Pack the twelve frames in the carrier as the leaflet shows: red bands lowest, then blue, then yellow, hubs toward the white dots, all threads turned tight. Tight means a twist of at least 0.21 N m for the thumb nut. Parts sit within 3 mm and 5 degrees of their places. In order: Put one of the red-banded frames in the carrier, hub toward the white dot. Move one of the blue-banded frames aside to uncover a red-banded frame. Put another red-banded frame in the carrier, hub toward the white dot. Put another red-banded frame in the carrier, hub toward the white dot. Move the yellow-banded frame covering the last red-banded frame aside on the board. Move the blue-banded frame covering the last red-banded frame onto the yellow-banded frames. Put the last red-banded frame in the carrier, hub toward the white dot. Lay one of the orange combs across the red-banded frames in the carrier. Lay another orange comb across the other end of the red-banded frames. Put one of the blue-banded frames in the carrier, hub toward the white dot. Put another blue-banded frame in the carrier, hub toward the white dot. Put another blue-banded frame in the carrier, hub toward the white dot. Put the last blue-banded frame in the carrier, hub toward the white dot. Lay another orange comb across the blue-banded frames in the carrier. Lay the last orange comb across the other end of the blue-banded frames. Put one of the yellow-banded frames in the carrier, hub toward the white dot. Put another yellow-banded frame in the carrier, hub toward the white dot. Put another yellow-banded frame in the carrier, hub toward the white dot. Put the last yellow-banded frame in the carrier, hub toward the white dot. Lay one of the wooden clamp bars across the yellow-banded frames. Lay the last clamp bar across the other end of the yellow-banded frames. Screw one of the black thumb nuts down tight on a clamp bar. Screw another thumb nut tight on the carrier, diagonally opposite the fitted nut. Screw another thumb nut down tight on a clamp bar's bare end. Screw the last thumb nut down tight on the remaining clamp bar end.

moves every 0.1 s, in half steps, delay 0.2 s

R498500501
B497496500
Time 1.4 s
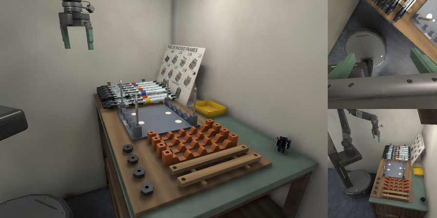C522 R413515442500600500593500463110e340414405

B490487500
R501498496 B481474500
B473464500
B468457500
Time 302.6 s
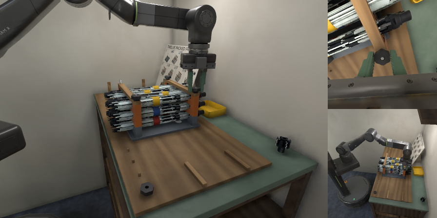C522 R528548407500600500600500491031e438470394

R498498501500616500500
R498498501500614500500
R498498501500614500500
R498498501500616500500
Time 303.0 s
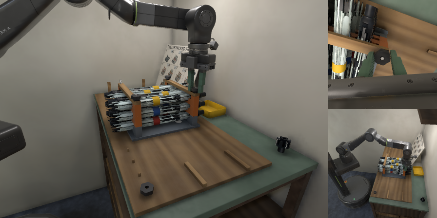C522 R528548407500600500557500418031e438470394

R498498501500616500500
R500498500500616500500
R500498500500616500500
R500498500502614499500
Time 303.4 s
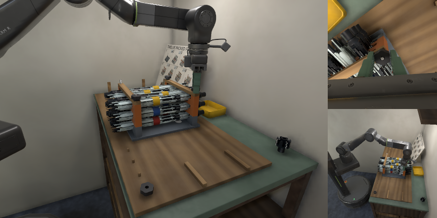C522 R528548407500600500474500404031e438470394

R500498500502614499500
R500498500500616500500
R500498500502616499500
R498498499502616499500
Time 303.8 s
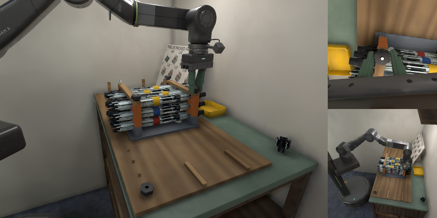C522 R528549407500600500409500458031e438471394

R498498499500616500500
R498498499500610500500
R498498499500590500500
R498498499500566500500
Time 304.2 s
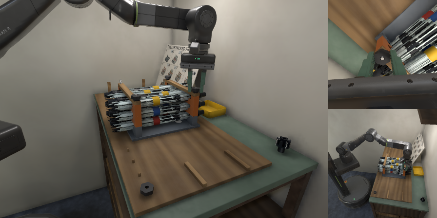C522 R528549407500600500409500541031e438470394

R498498499500536500500
hold
hold
R498498499500500500510
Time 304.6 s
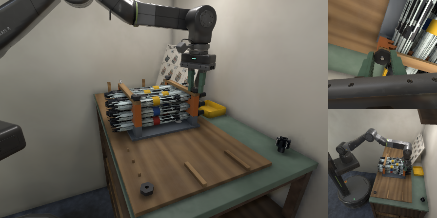C522 R528549407500600500426500567031e438470394

R498498499500500500508
hold
hold
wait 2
R498498499500496500500
